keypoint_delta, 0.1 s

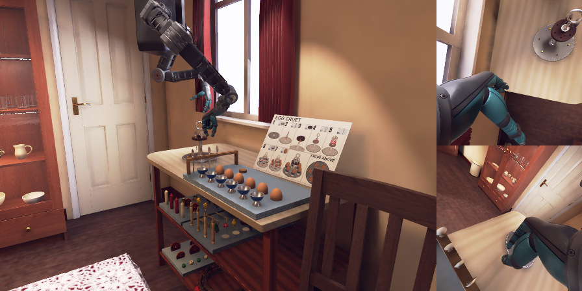R -45 255 1458, 0 100 0, -82 0 57, 8, tips 15 31 124, 15 63 125, 7 43 74, -10 40 66. L -135 152 1980, -68 71 19, -70 -70 14, 96, tips 15 12 123, 21 -106 124, 4 -106 125, -13 -107 122. Base. Camera 436, 0 21 98, 100 1 0

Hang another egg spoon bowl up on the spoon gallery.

R505501491502500502498500494t500500500i500500500m500500500r500500500 L500500500t500500500i500500500m500500500r500500500 B500500500
